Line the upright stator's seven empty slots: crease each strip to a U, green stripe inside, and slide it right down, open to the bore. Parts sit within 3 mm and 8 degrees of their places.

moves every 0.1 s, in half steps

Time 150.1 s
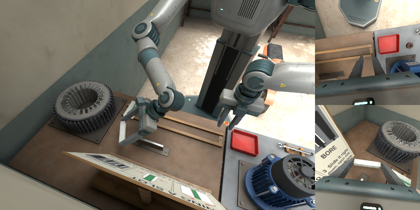C551 R465648334430571494492500600105e489588419 L571639337500600501594500466032e641538302

R511482522496506473500
R517478527494508463500
R532476535495510454500
R544476541494512447500
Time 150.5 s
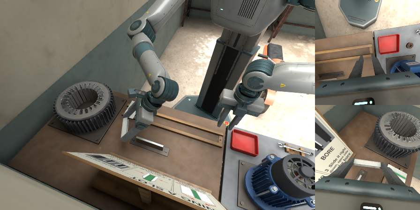C551 R468645338444583495496504600105e483587424 L571639337500600501594500466032e641538302

R559480547492514442500e469506542
R570484548492514437500
R580492549493516435500
R587500550493516435500
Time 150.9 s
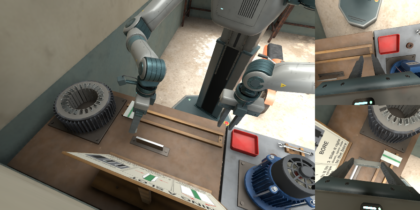C551 R479642345475597494507508599105e478589432 L571639337500600501594501466032e641538302

R591510550493516435500
R593516547493514435500
R591524546493514435500
R590530543492514437500
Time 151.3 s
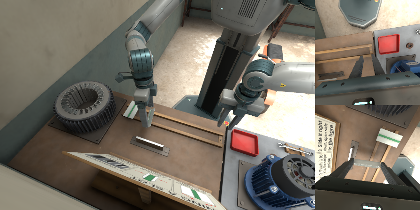C551 R494644353512599490518507598105e478599442 L571639337500600501594500466032e641538302

R582538541491514439500
R574544536492514442500
R561546530492512446500
R546544524494512452500
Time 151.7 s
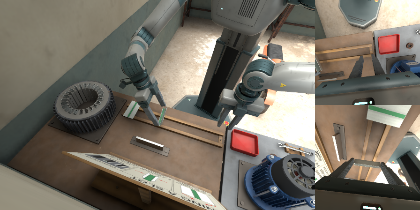C551 R507651359543589484528504596105e483610453 L571639337500600501594500466032e641538302

R533540519495510461500
R522534514497508471500
R513528509498504483500
R508522506
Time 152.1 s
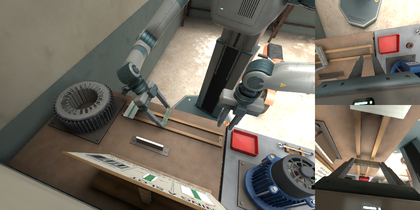C551 R512658362559578480533500594105e487616459 L571639337500600501594500466032e641538302

R504516502
R502510501
R499506502
R501504503500500500515
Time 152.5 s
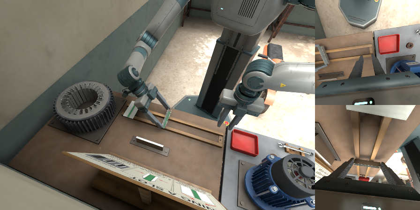C551 R512660362560578480533499594105e487617459 L571639337500600501594500466032e641538302

hold
R501500503
hold
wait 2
R498480504
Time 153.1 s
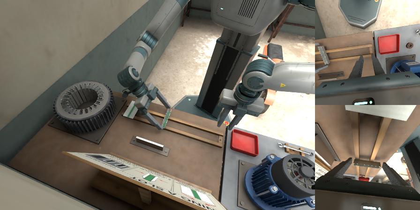C551 R512661362560578480533499594120e488617459 L571639337500600501594500466032e641538302

R498462508499498502500
R499440515495496509500
R503432524491490518495
R510434532483478536500
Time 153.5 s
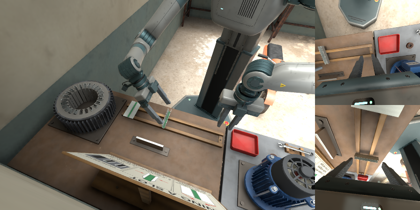C551 R512652364555581479530505595115e485616461 L571639337500600501594500466032e641538302

R514442541476468551485
R518458543470458566500
R519472542467454571487e480490530 L498498504
R521484538465452574500 L484498510
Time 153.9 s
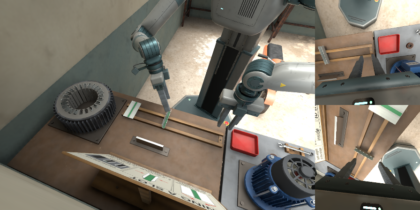C551 R515645371527592473500528596087e480613466 L571639337500600501594500466032e641538302

R518494534465454576486 L462498516
R517500532463454575500 L429500528
R514506530463452575487 L398502539
R513510527465452576500e496502529 L372506550e356514521
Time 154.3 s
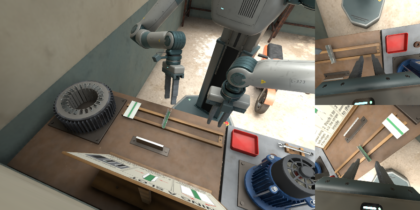C551 R518645376495590456459538583060e478613472 L558639341500600501594500466032e629539302

R512516524465452576500e504516552 L359512555498500499500e343516533
R512520520465454576500 L356518555e344522543
R511524517463454575500 L363524555e360528547
R508526511464456574500 L379532550e383534547
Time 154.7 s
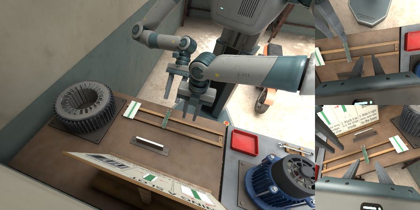C551 R520649379473571434424527559060e479615481 L534643350501600500594499466032e603542308

R506530505466456570500 L397538541e398538548
R503532499469462563500 L421544531
R502534492475468552500 L441546523
R500536487481476535500 L461546514
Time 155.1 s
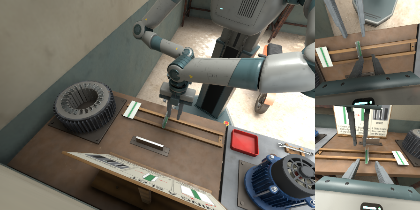C551 R520655379468547418408505538060e480617492 L520650356501600500594499466032e588548316

R499532481489486521500 L477542509
R496524482494492511500 L489532503
R497514485 L496522503
R497506489 L500510500
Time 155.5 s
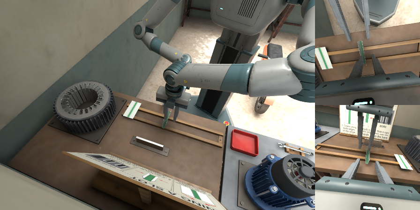C551 R519659376469542415406500533060e481618493 L518655356501600500594499466032e585553318

R497502492
R498500495
hold
hold
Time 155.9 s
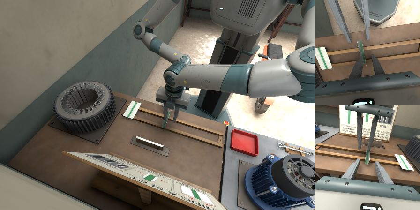C551 R518660375470542415406500533060e481618492 L518656356501600500594500466032e585554318

R503498499
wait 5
R503500499 L504500500
R504500497
hold
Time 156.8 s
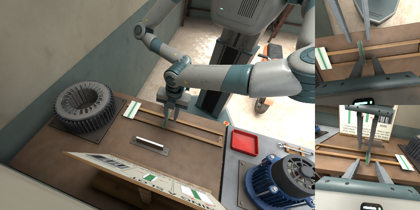C551 R519660374470542415406500533060e481618491 L518656356501600500594500466032e585554318

hold
R502498501
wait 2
R501500498500500500492 L505496525500500500492
R498504495 L506494544500498500500
R497508489500500500492 L500492547500498500492
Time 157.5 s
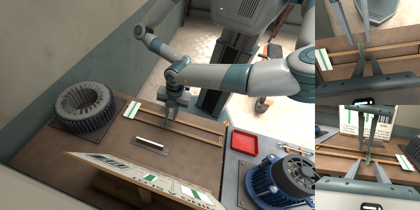C551 R519660374470542415406500533052e481618491 L519656359500600500594500466024e584554319

R495512484 L490492533500498500492
R495512479500500500492 L482492518500500500492
R493510478 L484494510500500500493e483496511
R495506484500500500492 L489494503500500500495e490494506
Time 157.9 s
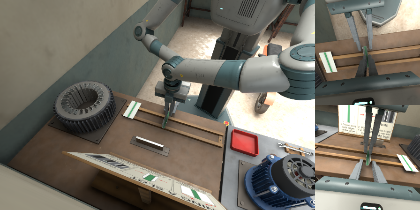C551 R518663371470542415406500533035e481618489 L516655363501600500594499467008e581554321

R497502489 L494496503499500502497e490496506
R501500494500500500492 L498496504500500500497
hold
hold
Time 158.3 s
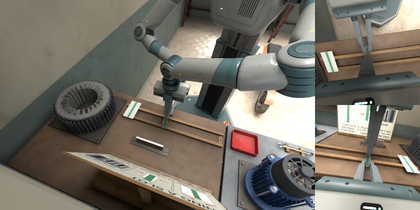C551 R517663369470542415406500533019e481618488 L515655364501600500594499467000e580553321

R502498501500500500493
hold
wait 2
L503500499
L503508499
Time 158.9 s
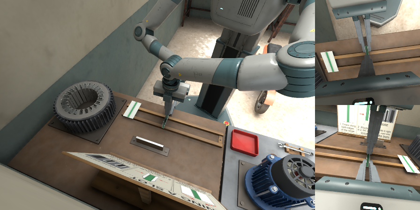C551 R517663369470542415406500533012e481618488 L515655364501600500594499467000e580553321

R502496501 L503516499
L502520501
L502518501
hold
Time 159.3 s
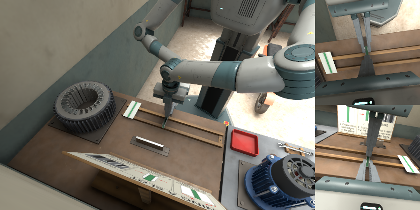C551 R517663369470542415406500533012e481618488 L515658364501600500594499467000e580555322

L502506501
L502502501
hold
hold
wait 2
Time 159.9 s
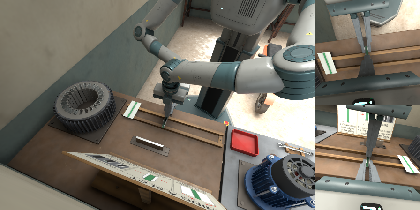C551 R517663369470542415406500533012e481618488 L515658364501600500594499467000e580556322

R503498499500500500497
hold
hold
hold
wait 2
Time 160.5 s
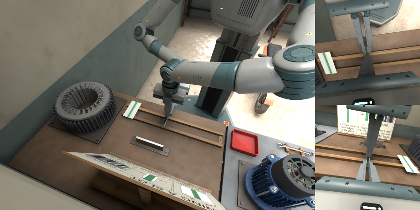C551 R517663369470542415406500534011e481618488 L515658364501600500594499467000e580556322

L503490499502500505500
R502496501 L507476499503500508500
R502488501 L520456492506500519500
R504480502500500500503 L536442487508500527500
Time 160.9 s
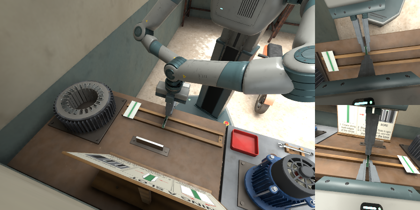C551 R517662369470542415406500533013e481618488 L516654363494600502594506467000e583554319

R503472504 L559440479512500533500e627474429
R504468505500500500497 L570446478514500537500e646484432
R503470504 L570456478512500533500
R503476504 L561468482511500526500
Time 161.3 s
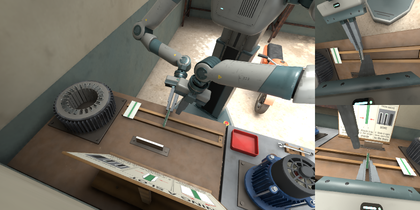C551 R517657370470542415406500533011e480617488 L528645359474596508591527468000e606551308

R501486503 L540482489508500515500
hold
hold
L501498503500500500500
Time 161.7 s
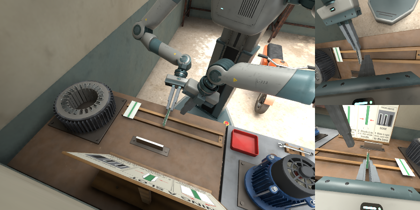C551 R517656370470542415406500533011e479616488 L531644358470595511589532469000e617551305

hold
L502498501
hold
hold
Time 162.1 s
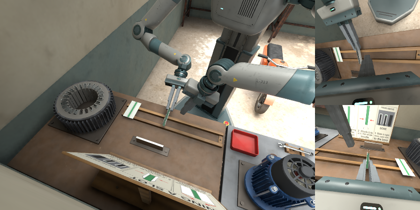C551 R517656370470542415406500533011e479616488 L531644358469595511589532469000e617551305

hold
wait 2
R495476502498508490500
R486454502497518480500
R472430497495532466500
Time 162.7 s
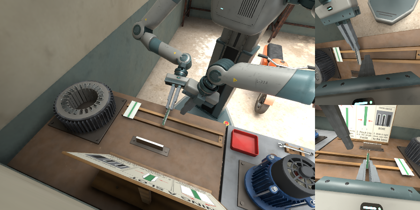C551 R516653370469543415407505537011e479616488 L531644358470595511589532469000e617551305

R458418494493542453500
R443406488490550441500
R429402485488556433500
R415402480483558428500
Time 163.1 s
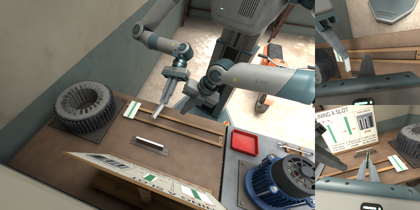C551 R509641368462550422423530556011e479616484 L531644358470595511589532469000e617551305

R405406479481556424500
R395414481479554424500
R389418483479552424500
R382428483479552424500
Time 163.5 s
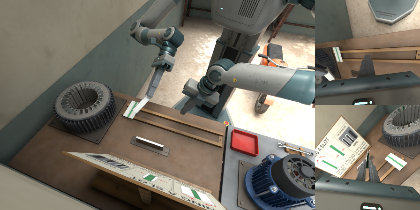C551 R490624364463560429471565570011e476613481 L531644358470595511589532469000e617551305

R378434483479550424500
R371444487482548423500
R368450489483546421500
R367458491485544422500
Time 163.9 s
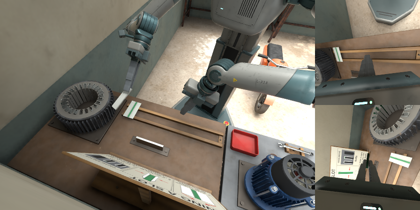C551 R469614361473568432524573564011e472608481 L531644358470595511589532469000e617551305

R366466493487544421500
R365476495489544422500
R362484496492544421500
R368496498496544421500
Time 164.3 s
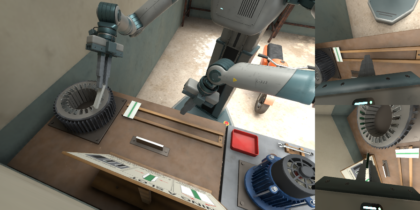C551 R445610360489573432570554547011e468603478 L531644358470595511589532469000e617551305

R373504501500542423500
R388514502504538432500
R409520502507534440500
R436526502506528454500
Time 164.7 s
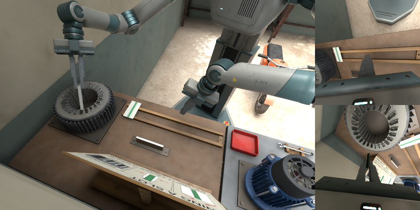C551 R425612360506575434594517528011e464595469 L531644358470595511589532469000e617551305

R456526502507522465500
R478524502504514480500
R491518500
R499512502
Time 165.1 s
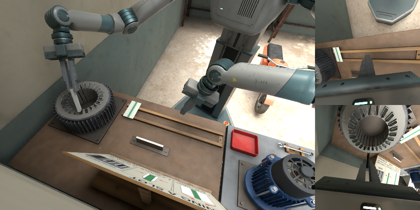C551 R419616360513575435598500519011e464592465 L531644358470595511589532469000e617551305

R502506501
R504504502
hold
hold
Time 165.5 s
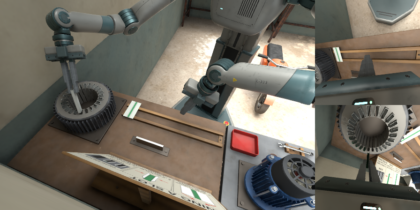C551 R419617360512575435598500518011e464593465 L531644358470595511589532469000e617551305

hold
hold
R502506501502500501500
R503514499
R503516499504500500500
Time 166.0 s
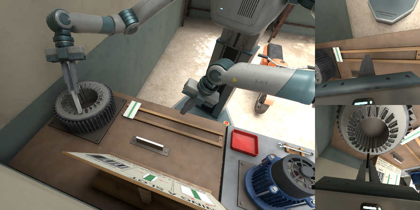C551 R419619359512576436598500518011e464593465 L531644358470595511589532469000e617551305

R503514499506500501500
R504510497511500501500
R505508491519500503500
R508508481527500505500
